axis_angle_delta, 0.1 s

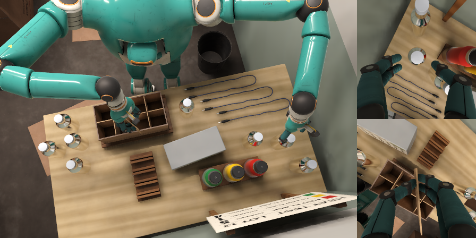R 415 -39 253, 26 15 -95, 74 -67 10, 0, tips 0 -7 145, 12 7 146, -12 7 147. L 454 559 198, 26 21 -94, 61 -80 -2, 62, tips 0 40 145, 12 -39 147, -12 -39 146. Base. Camera 613 121 1238, -21 1 -98, 2 100 0

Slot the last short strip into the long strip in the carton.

right position: -2.3 -0.7 -0.2; rotation: 0.00 0.00 -1.00 9.0; thumb: 0.0 2.0 -1.2; index: 0.0 -1.6 -0.8; middle: 0.0 -1.9 -1.0
left position: 0.1 0.4 0.0; rotation: 0.94 -0.34 0.06 0.3; gripper: 6.2; thumb: 0.0 0.1 0.0; index: 0.0 0.0 0.0; middle: 0.0 0.0 0.1
